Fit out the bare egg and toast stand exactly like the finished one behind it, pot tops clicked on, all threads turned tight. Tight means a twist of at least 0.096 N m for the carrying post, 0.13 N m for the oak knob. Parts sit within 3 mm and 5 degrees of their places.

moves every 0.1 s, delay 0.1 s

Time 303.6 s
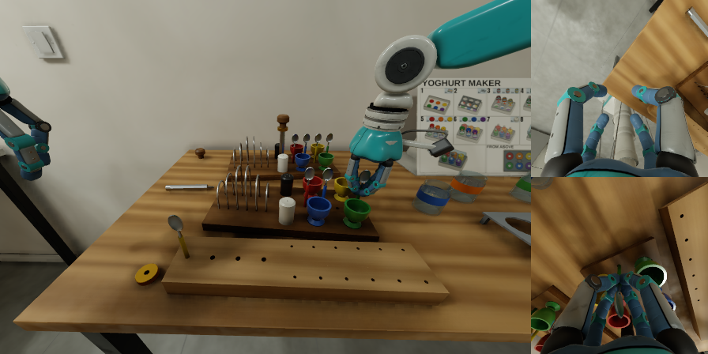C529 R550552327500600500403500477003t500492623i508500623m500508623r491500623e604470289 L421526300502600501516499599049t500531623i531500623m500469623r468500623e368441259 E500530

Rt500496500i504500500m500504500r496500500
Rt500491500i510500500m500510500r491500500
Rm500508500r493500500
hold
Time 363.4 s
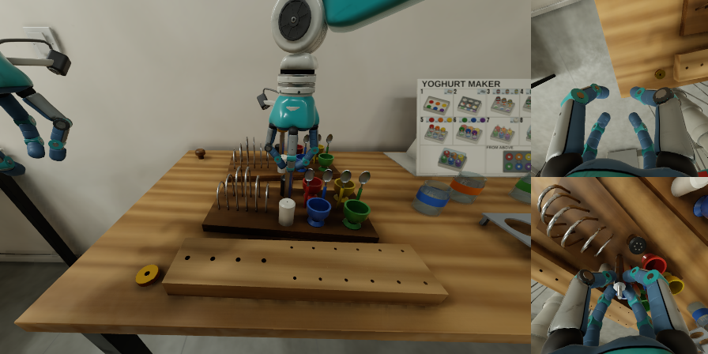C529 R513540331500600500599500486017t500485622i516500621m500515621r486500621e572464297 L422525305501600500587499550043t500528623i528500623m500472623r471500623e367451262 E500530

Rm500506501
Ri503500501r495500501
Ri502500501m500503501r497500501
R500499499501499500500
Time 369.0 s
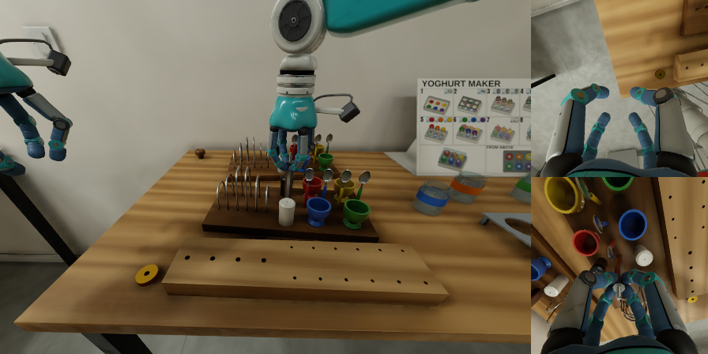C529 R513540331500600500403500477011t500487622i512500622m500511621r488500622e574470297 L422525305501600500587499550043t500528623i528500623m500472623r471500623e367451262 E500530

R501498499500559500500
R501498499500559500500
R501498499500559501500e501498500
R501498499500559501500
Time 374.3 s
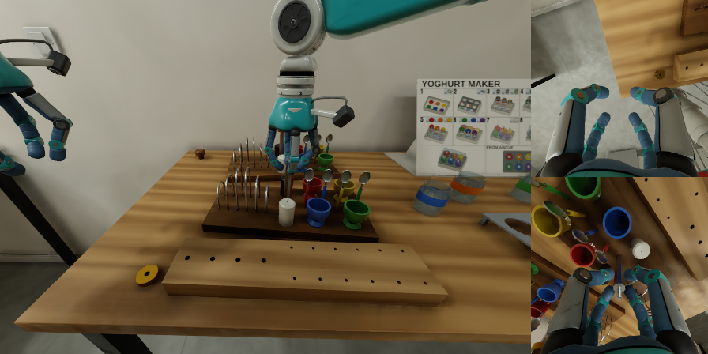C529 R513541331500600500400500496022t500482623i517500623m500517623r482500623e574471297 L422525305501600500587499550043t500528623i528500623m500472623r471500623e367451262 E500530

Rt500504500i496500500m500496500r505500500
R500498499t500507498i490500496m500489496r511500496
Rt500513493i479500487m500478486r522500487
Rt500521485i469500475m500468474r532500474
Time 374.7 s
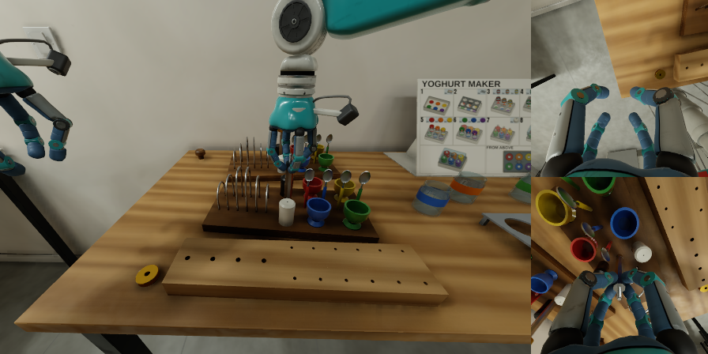C529 R513541331500600500401500485011t500488622i512500623m500512623r487500623e574471297 L422525305501600500587499550043t500528623i528500623m500472623r471500623e367451262 E500530

Rt500519486i471500477m500470476r530500476
hold
R500498499501506500500t500513492i479500486m500478485r522500485e500496500
R500499499500518500500
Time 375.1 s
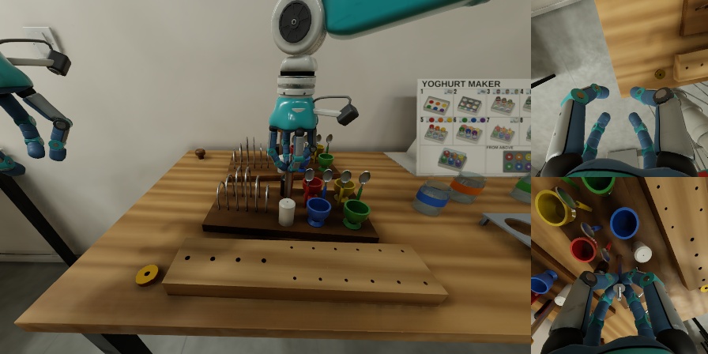C529 R513541331500600500401500485009t500489621i511500621m500511622r489500622e574471297 L422525305501600500587499550043t500528623i528500623m500472623r471500623e367451262 E500530

R500499499500530500500
R500499499500539500500
R500499499500543500500e499498500
R500499499500544500500
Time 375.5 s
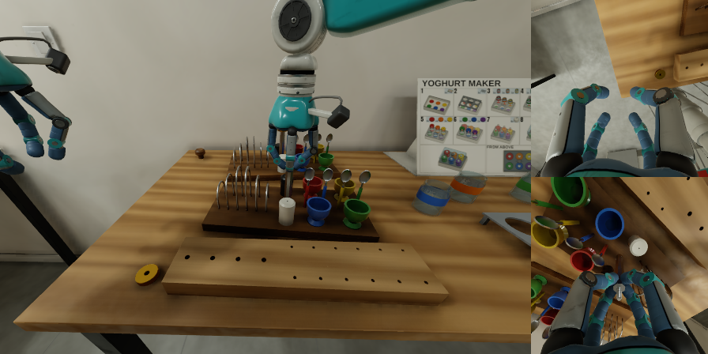C529 R513540331500600500403500525009t500489621i511500622m500511622r488500622e574470297 L422524305501600500587499550043t500528623i528500623m500472623r471500623e367451262 E500530

R500499499500544500500
R501499499500544501500i478500485m500477484r524500484e500496500
R501499499500544501500t500513492i479500486m500478485r522500485
R501499499500543500500
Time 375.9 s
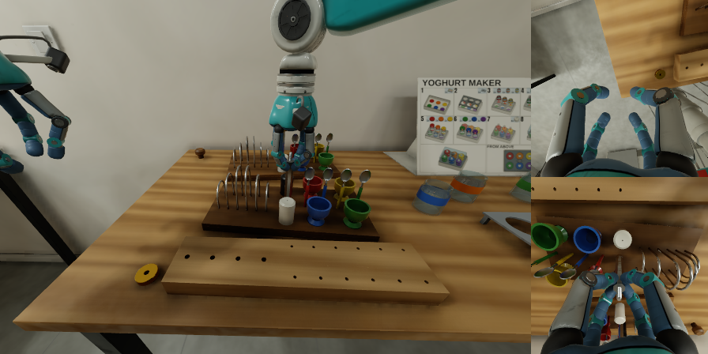C529 R513540331500600500439500579009t500489621i511500622m500511622r489500622e574469297 L422524305501600500587499549043t500528623i528500623m500472623r471500623e367451262 E500530

R501499499500539500500t500515490i476500483m500475482r525500482
R501499499500533500500t500517489i473500480m500473479r528500479
R501499499500527500500t500519487i471500477m500470476r530500476
R500499499500522500500
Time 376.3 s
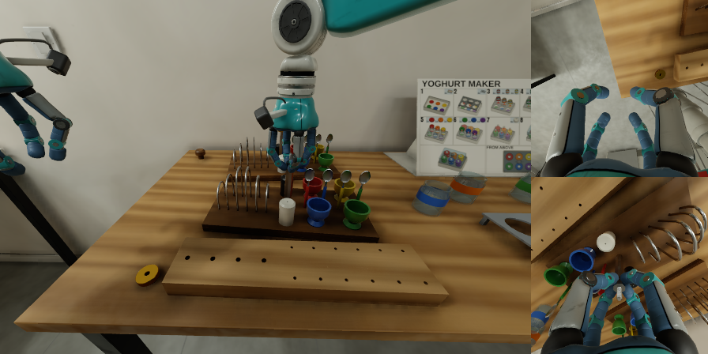C529 R513541331500600500492500600009t500489621i511500622m500511622r489500622e574469297 L422525305501600500587499550043t500528623i528500623m500472623r471500623e367451262 E500530

R500499499500518500500e498495500
R501499499500513500500t500517489i474501481m500473480r527501480
R501499499500508500500t500513492i479501486m500479485r522501485
Rt500514492i478501485m500477484r523501484
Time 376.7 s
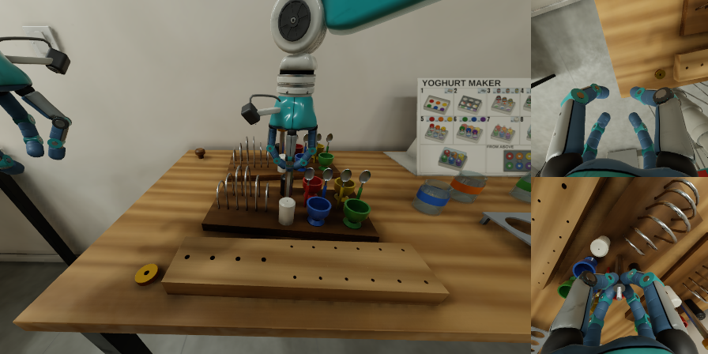C529 R513540331500600500520500598009t500489621i511500621m500511622r489500622e573467297 L422524305501600500587499550043t500528623i528500623m500472623r471500623e367451262 E500530

Rt500516490i475501482m500474481r526501481
Rt500518488i472501479m500472478r529501478
Rt500519487i471501477m500470477r530501476
Ri471501477r530501476
Ri471501477r530501476
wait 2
R500499499501506500500
R500499499501511500500
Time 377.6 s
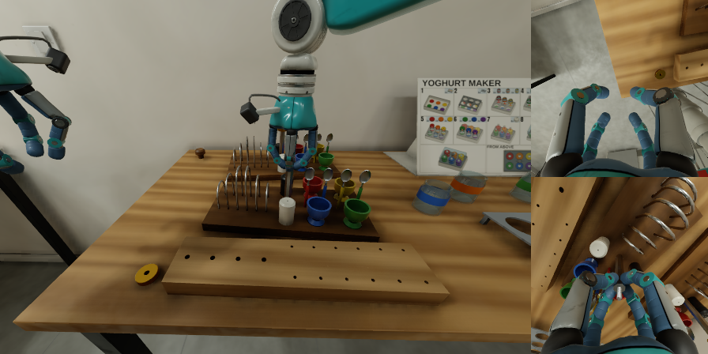C529 R513540331500600500522500597009t500489621i511500621m500511622r489500622e573467297 L422524305501600500587499550043t500528623i528500623m500472623r471500623e367451262 E500530

R501499499500513500500
R500499499500513500500t500517489i474501481m500473480r527501480
R500499499500509500500t500518488i472501479m500472478r528501478
Rt500519487i471501477m500471477r530501476
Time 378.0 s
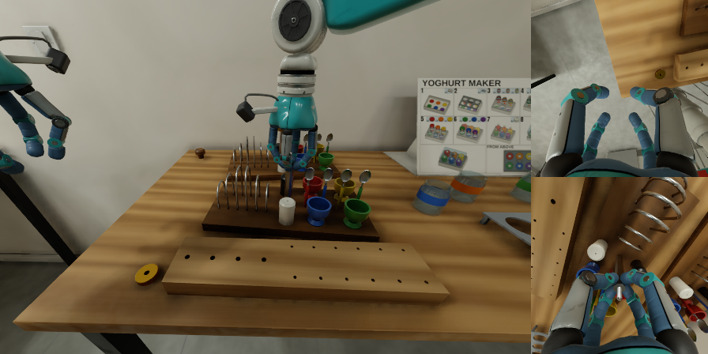C529 R513540331500600500540499592009t500489621i511500621m500511622r489500622e573467297 L422524305501600500587499550043t500528623i528500623m500472623r471500623e367451262 E500530

Ri471501477r530501476
Ri471501477r530501476
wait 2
R501499499500505500500
R501499499500511500500
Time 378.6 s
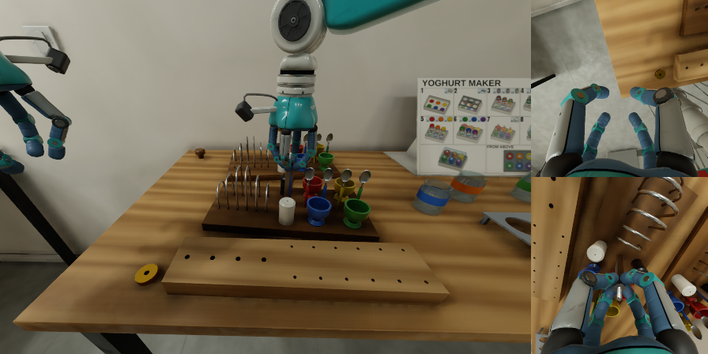C529 R513540331500600500542500591009t500489621i511500621m500511622r489500622e573467297 L422524305501600500587499550043t500528623i528500623m500472623r471500623e367451262 E500530

R500499499500514500500
R500499499500513500500
R500499499500508500500
Ri471501477r530501476
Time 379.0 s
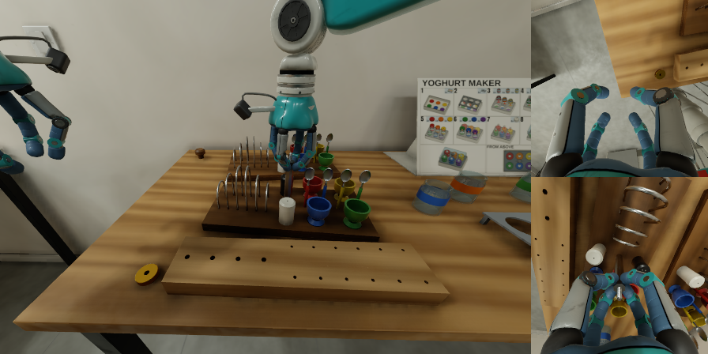C529 R513540331500600500557500582009t500489621i511500621m500511622r489500622e573467297 L422524305501600500587499550043t500528623i528500623m500472623r471500623e367451262 E500530

Ri471501477r530501476
Ri471501477r530501476
Ri471501477r530501476
Ri471501477r530501476
Ri471501477r530501476
Ri471501477r530501476
Rt500514491i477501484m500477484r524501483
Rt500505498i491500496m500491496r509500496
Rt500499500i501500500m500501500r499500500
Rt500498500i502500500m500502500r498500500
Rt500497500i503500500m500503500r497500500
Rt500496500i504500500m500503500r496500500
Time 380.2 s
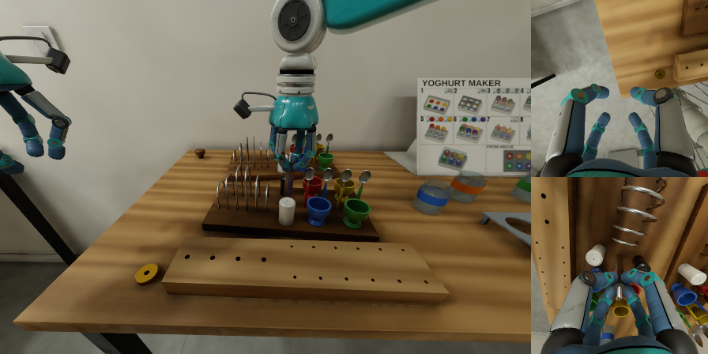C529 R513540331500600500559500581013t500487622i513500622m500513623r487500622e573467297 L422524305501600500587499550043t500528623i528500623m500472623r471500623e367451262 E500530

Rt500491500i510500500m500510500r491500500
Rt500492501i509500501
Rm500507501r493500501
Rt500497501
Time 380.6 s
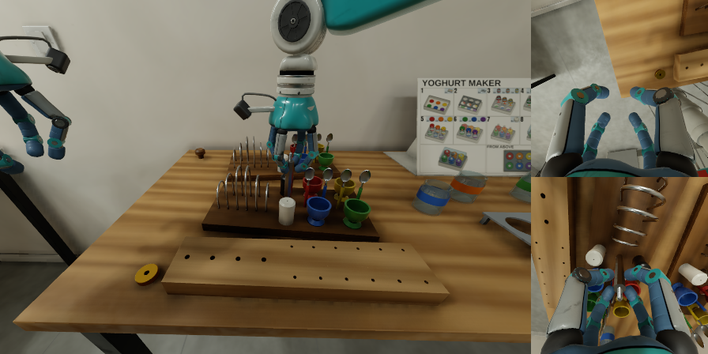C529 R513541331500600500559500581027t500479622i520500622m500520622r480500622e573467297 L422524305501600500587499550043t500528623i528500623m500472623r471500623e367451262 E500530

hold
Rm500501500
Ri501500500
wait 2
R501493499 L505503498t500501500i501500500m500499500
R501486499 L511508495500499500500
R500477499 L520516492500497499500
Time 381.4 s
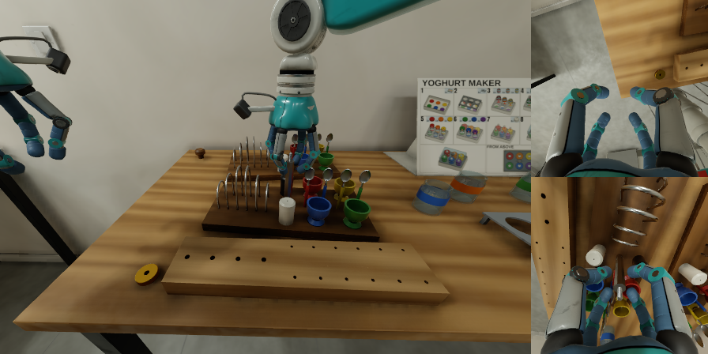C529 R513540331500600500559500581034t500477623i524500623m500524623r477500623e573466297 L423525305501600500587499550044t500529623i528500623m500471623r471500623e367451263 E500530

R501472499 L528524489500496499500i501500500
R505474497500498500500 L534530487500496499500
R511479495500494500500 L538534487500496499500
R524485490500488500500e526487495 L538536487500495499500
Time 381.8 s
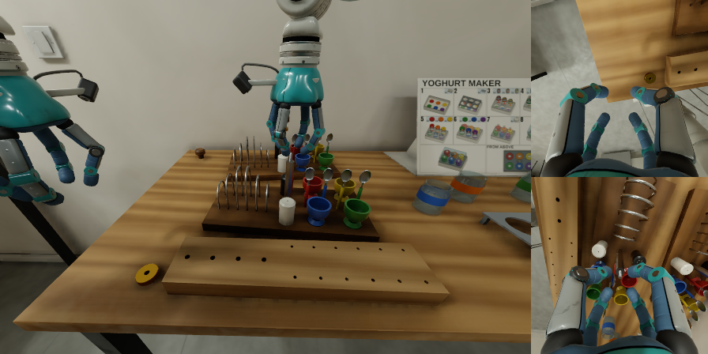C529 R514530331500600500558500581034t500477623i524500623m500524623r477500623e576461296 L434535301502600499584499554045t500529623i529500623m500471623r471500623e372456271 E500530

R536488485500484500500 L536537487501495499500
R544492481500481500500 L530536489501495499500
R547495479500480499500 L523534491500496499500
R548496479500479499500 L513526495500498499500
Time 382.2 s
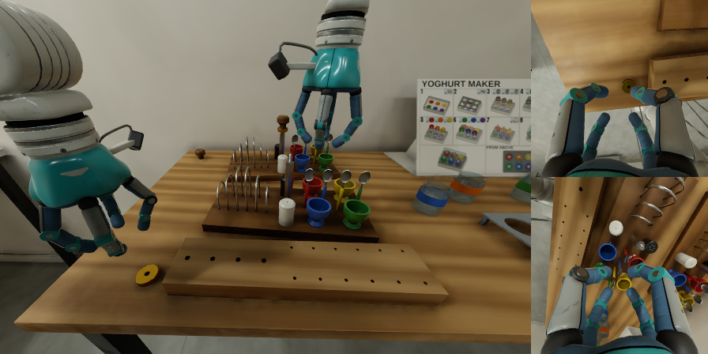C529 R528525325500600501539499592034t500477623i524500623m500524623r477500623e591457293 L450552295503600499580498560045t500529623i529500623m500471623r471500623e383468283 E500530

R548497480499479500500 L505517498
R549498480499479500500e543494474 L500507499
R549498479500479499500
R548497479500479499500
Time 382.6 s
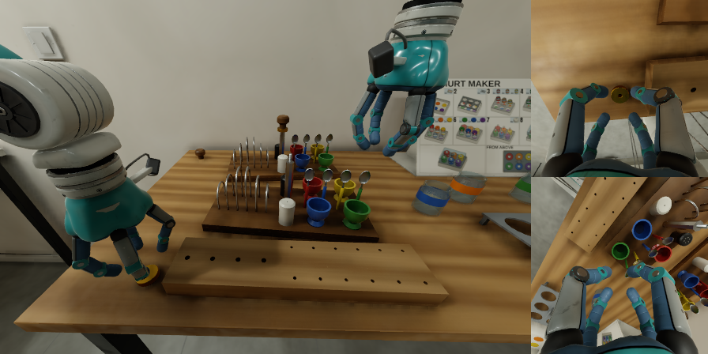C529 R549525316500600500508500600034t500477623i524500623m500524623r477500623e611455283 L453560294504600499579497561045t500529623i529500623m500471623r471500623e386475285 E500530

R548498480500480499500
R544499482499482500500
R538498484499484500500 L500499499
R527498488500488499500
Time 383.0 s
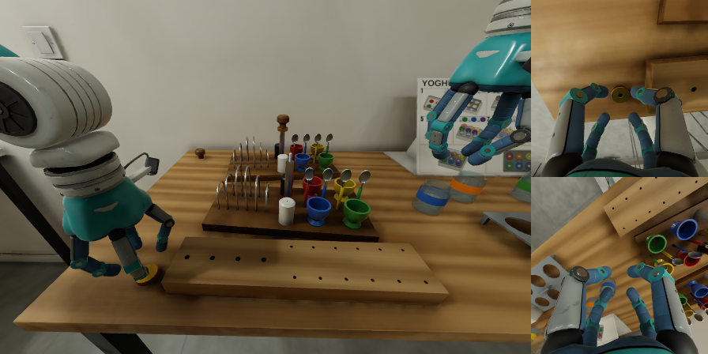C529 R569524307500600501478499598034t500477623i524500623m500524623r477500623e627453268 L453560294504600499579497561045t500529623i529500623m500471623r471500623e386475285 E500530

R516498493500492499500
R507499497 L500499500
hold
R500499499
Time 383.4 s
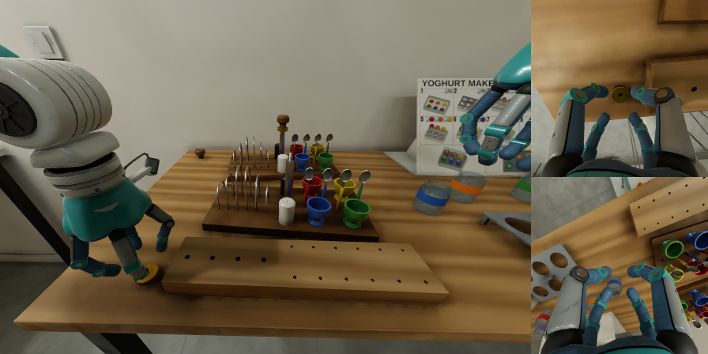C529 R577524304500600500466500594034t500477623i524500623m500524623r477500623e632453260 L453560294504600499579497561045t500529623i529500623m500471623r471500623e386475285 E500530

hold
L500499499
L501502498
L501505498
L502510498
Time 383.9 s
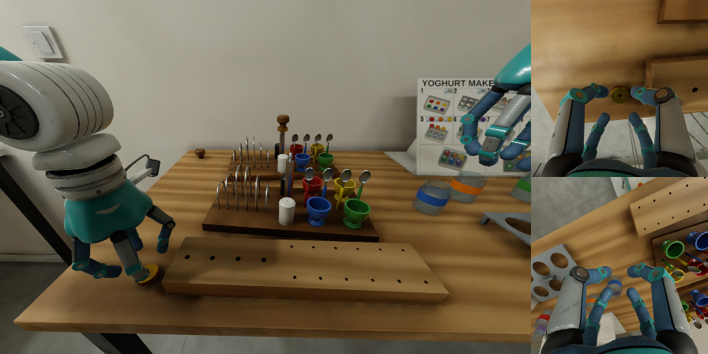C529 R577524304500600500466500594034t500477623i524500623m500524623r477500623e632453261 L453561294504600499579497561045t500529623i529500623m500471623r471500623e386475285 E500530

L502515498
L501514498
L500509499t500498500i498500500m500502500r501500500
L500504500t500497499i494500498m500505499r505500499
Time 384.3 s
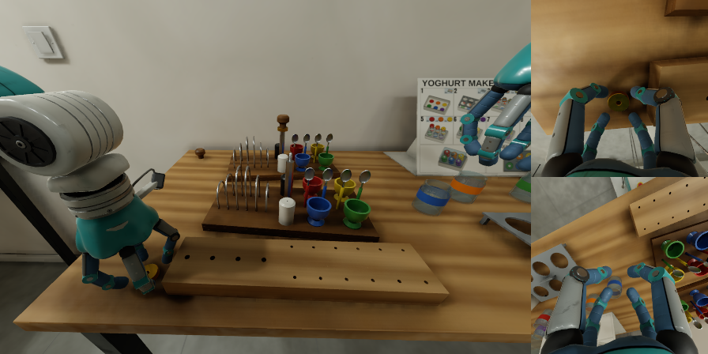C529 R577524304500600500466500594034t500477623i524500623m500524623r477500623e632453261 L454567293504600499579497561045t500529623i529500623m500471623r471500623e387480285 E500530

L500502500t500497500i497500500m500502500r503500500
Li497500500m500502500
Lt500495499i493500498m500506498r507500498
L500499499t500494500i496500500m500506500r504500500
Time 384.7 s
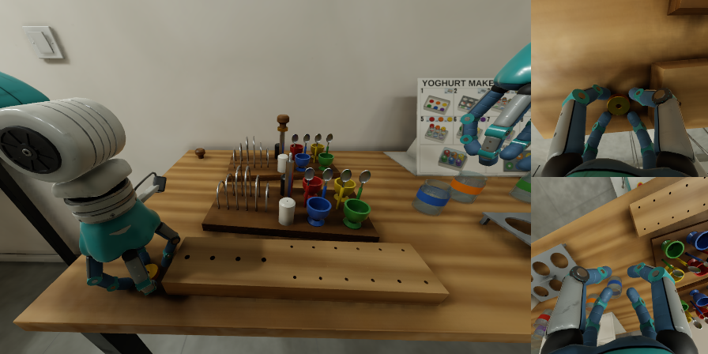C529 R577524304500600500466500594034t500477623i524500623m500524623r477500623e632453261 L454568293504600499579497561039t500526623i525500623m500474623r474500623e388481285 E500530

Lt500496501i496500501m500509501
Lt500497501i498500501m500502501r502500501
Lt500496501i496500501m500497501r503500501
Lt500499500i495500500r504500501
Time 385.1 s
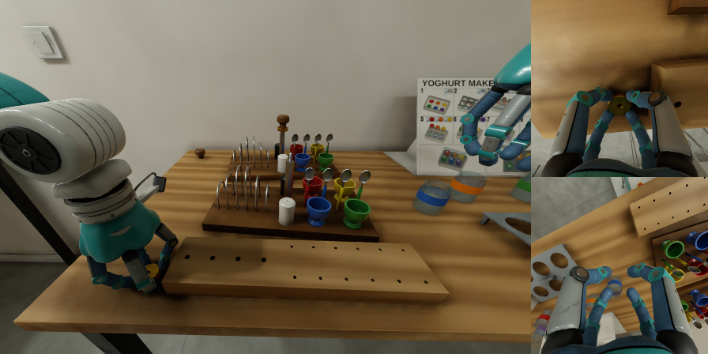C529 R577524304500600500466500594034t500477623i524500623m500524623r477500623e632453261 L454568293504600499579497561029t500521624i521500623m500478623r479500623e388481285 E500530

Lt500498499i498500499m500503499r501500499
Lt500495497i492500496m500510497r507500497
Lt500490495i487500493m500516494r513500493
Lt500489495i485500492m500516493r515500493
Li485500493
hold
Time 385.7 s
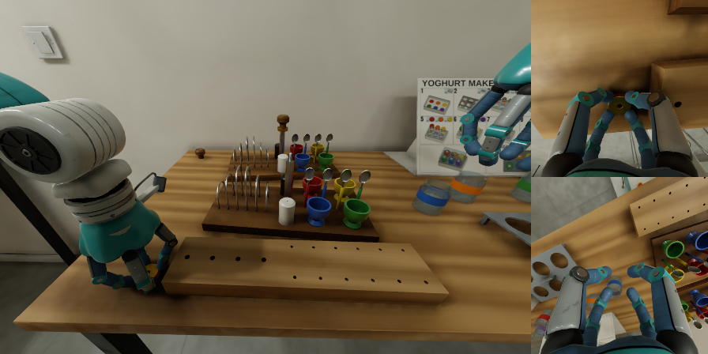C529 R577524304500600500466500594034t500477623i524500623m500524623r477500623e632453261 L454568293504600499579497561026t500519623i519500623m500480623r480500622e388481285 E500530

Li486500494m500514494
hold
L500498499
L500493499e500493501
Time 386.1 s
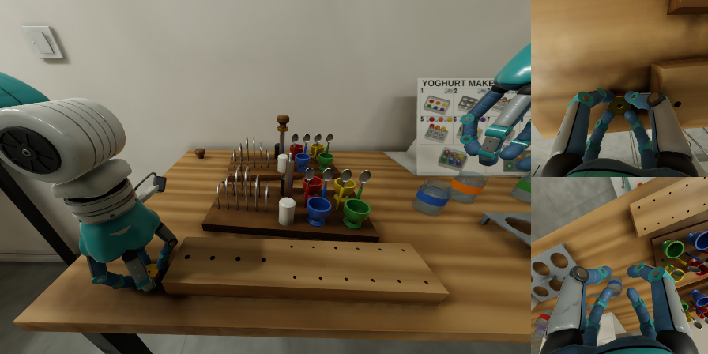C529 R577524304500600500466500594034t500477623i524500623m500524623r477500623e632453261 L454568293504600499579497561026t500519623i519500623m500480623r480500622e388481285 E500530

L500485499
L500473499500499500500r511500495
L500461499m500513494
L502451501
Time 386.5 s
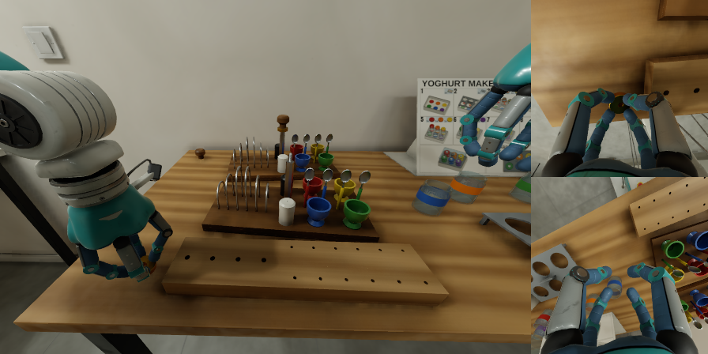C529 R577524304500600500466500594034t500477623i524500623m500524623r477500623e632453261 L454560293504600499578497562020t500516621i518500622m500482622r482500622e387476285 E500530

L506447503
L512448507e506467502
L519451511
L527458517
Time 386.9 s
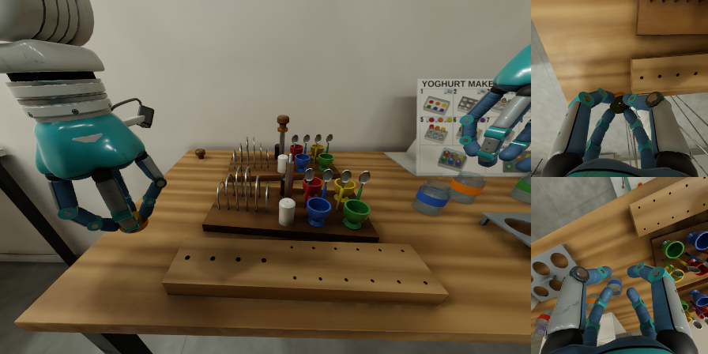C529 R577524304500600500466500594034t500477623i524500623m500524623r477500623e632453261 L458539296504600500578497562020t500516621i518500622m500482622r482500622e386464285 E500530

L534466521
L540475525
L543483528
L544491529
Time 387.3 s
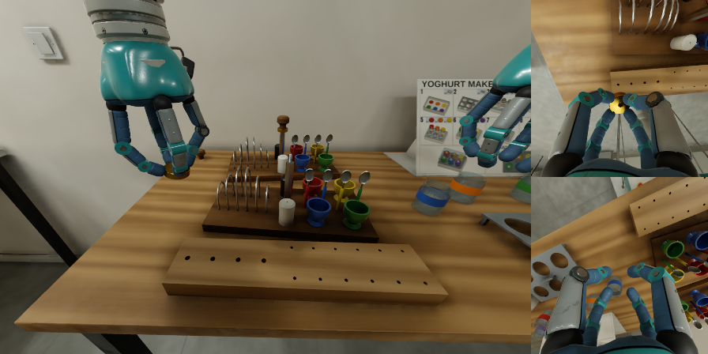C529 R577524304500600500466500594034t500477623i524500623m500524623r477500623e632453261 L473526305504600499578497562020t500516621i518500622m500482622r482500622e399457291 E500530

L545496529
L545498529
L545499528
L545500528
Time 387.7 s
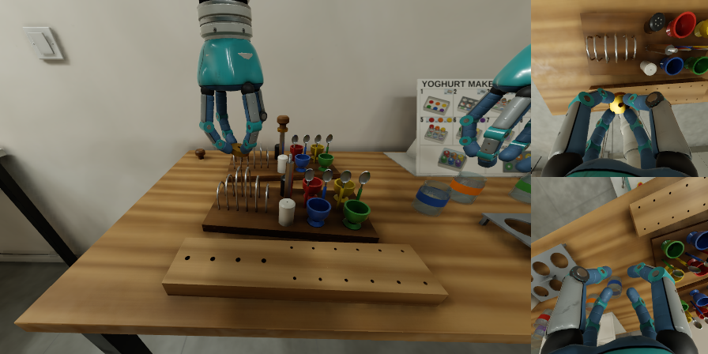C529 R577524304501600500466500594034t500477623i524500623m500524623r477500623e632453261 L493525318504600499579498562020t500516621i518500622m500482622r482500622e419459297 E500530

L543501528
L537502524
L528504518
L516506510
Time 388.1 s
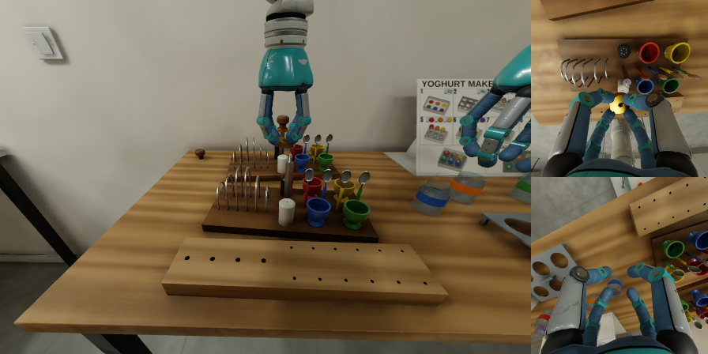C529 R577524304500600500466500594034t500477623i524500623m500524623r477500623e632453261 L510526329504600498578498562020t500516621i518500622m500482622r482500622e442463297 E500530

L506507504
L501504501
hold
hold
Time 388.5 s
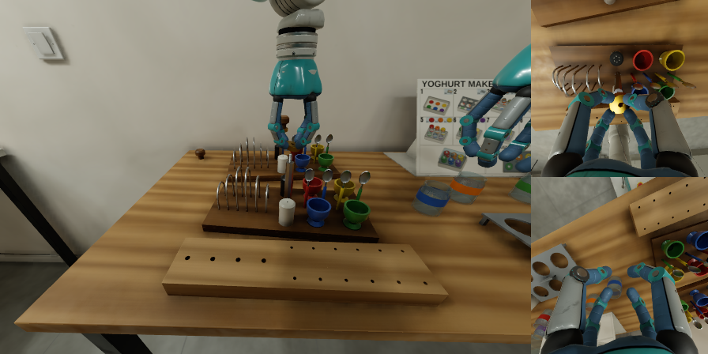C529 R577524304500600500466500594034t500477623i524500623m500524623r477500623e632453261 L513529331504600499578497562020t500516621i518500622m500482622r482500622e448466296 E500530

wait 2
L500499499
hold
L499499499500500497500
L498499499500500494500
L498499499500500493500
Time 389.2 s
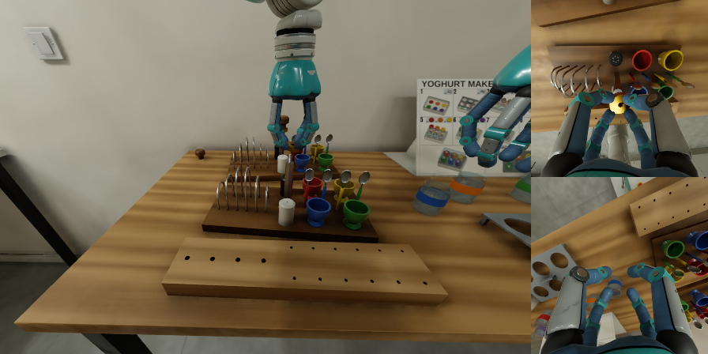C529 R577524304500600500466500594034t500477623i524500623m500524623r477500623e632453261 L513529331507600499578495562020t500516621i518500622m500482622r482500622e447466296 E500530

L498500499499500493500
L498500499499500493500
L498500499499500492500
L498500499499500492500
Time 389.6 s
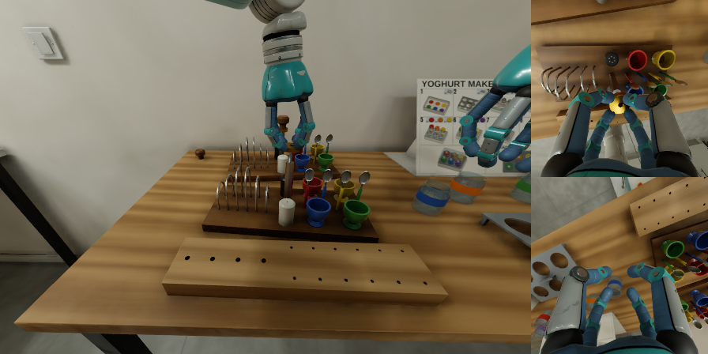C529 R577524304500600500466500594034t500477623i524500623m500524623r477500623e632453261 L512529331518598498577487562020t500516621i518500622m500482622r482500622e440468297 E500530

L498500499500500493500
hold
hold
hold
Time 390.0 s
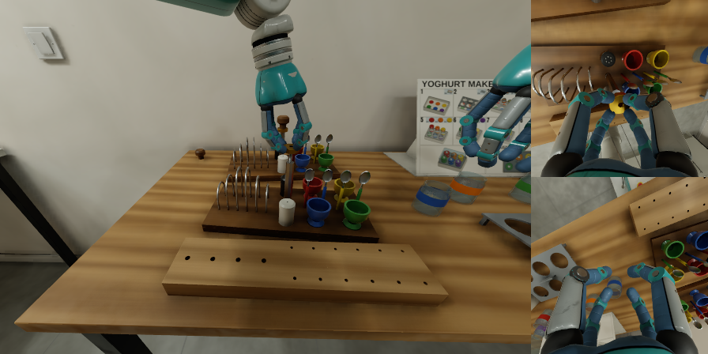C529 R577524304500600500466500594034t500477623i524500623m500524623r477500623e632453261 L512530331526597498576481562020t500516621i518500622m500482622r482500622e435470298 E500530

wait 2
L500499499500500499500i487501494m499512495r512501494
L500500499499500497500
L500501499499500497500
L500501499
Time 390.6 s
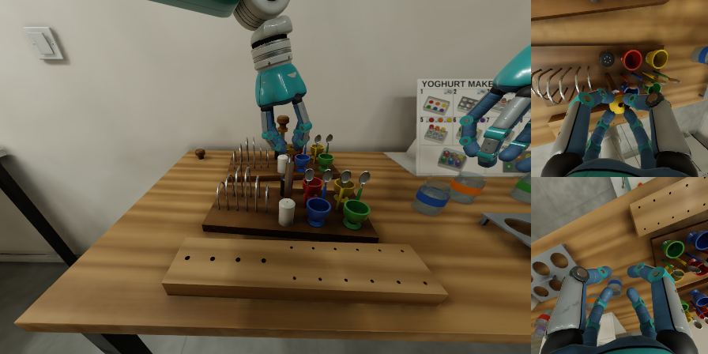C529 R577524304500600500466500594034t500477623i524500623m500524623r477500623e632453261 L512530331527596497576480562020t500516621i518500622m500482622r482500622e434470298 E500530

L500501499
L500502499
L500502499
L500502499
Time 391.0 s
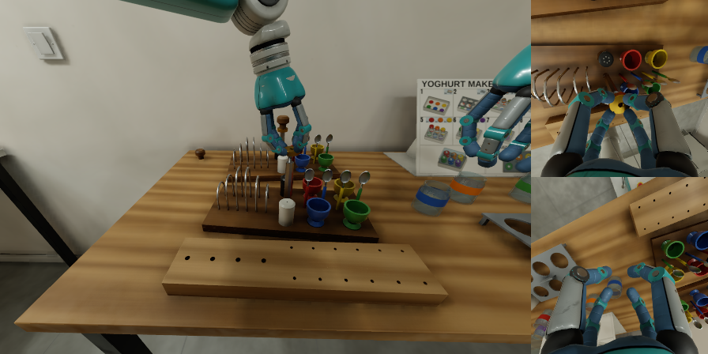C529 R577524304500600500466500594034t500477623i524500623m500524623r477500623e632453261 L512531331529596497575480562020t500516621i518500622m500482622r482500622e434471298 E500530

L500503499
L500504499
L500504499
L500504499
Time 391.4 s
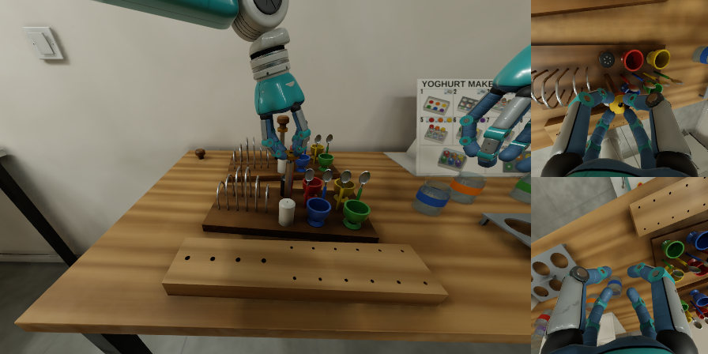C529 R577524304500600500466500594034t500477623i524500623m500524623r477500623e632453261 L512533331528596497575480563020t500516621i518500622m500482622r482500622e434472298 E500530

L501504499i488501495m499512495r512501494
L501504499i488501495m499512495r512501494
Li488501495m499512495r512501494
L500500499i488501494m499512494r512501494
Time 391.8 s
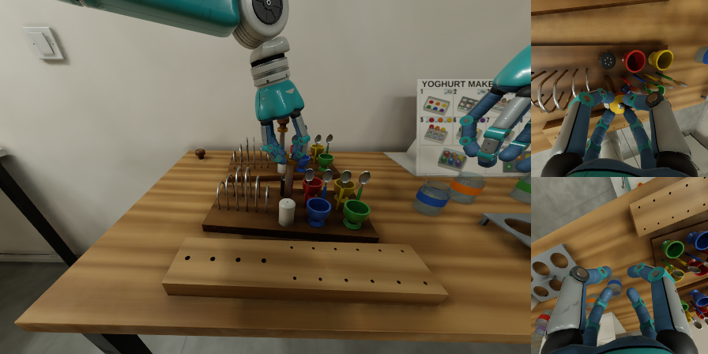C529 R577524304500600500466500594034t500477623i524500623m500524623r477500623e632453261 L512536331528596497575480563020t500516621i518500622m500482622r482500622e434474298 E500530

Li487501494m499512494r512501494
Li488501495m499512495r512501494
Li488501495m499512495r512501494
Lt500497498i494501497m499506497r506501497
Lt500501500i499500500m500501500r501500500
Lt500502500i501500500m500499500r498500500
Lt500503500i503500500m500497500r497500500
Lt500504500i504500499m500496499r495500500
